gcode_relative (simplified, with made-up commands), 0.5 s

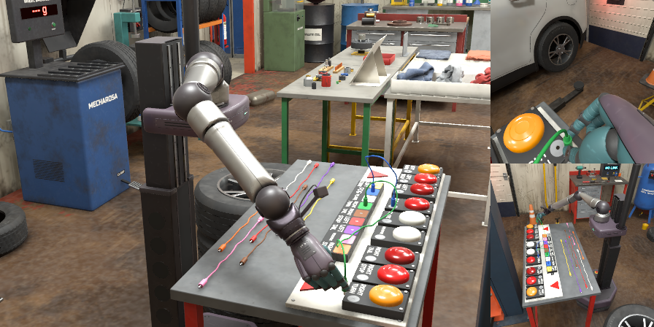R 621 -491 78, 50 35 -79, 50 -86 -7, 1, tips 11 35 124, 16 56 126, 7 45 63, -10 43 56, -22 42 51. Base. Camera 877 -1640 764, -37 87 -33, 92 38 -2

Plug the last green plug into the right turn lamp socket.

G91 G1 X15.7 Y9.6 Z-7.2 A0.5 B0.0 C0.0 S0.0
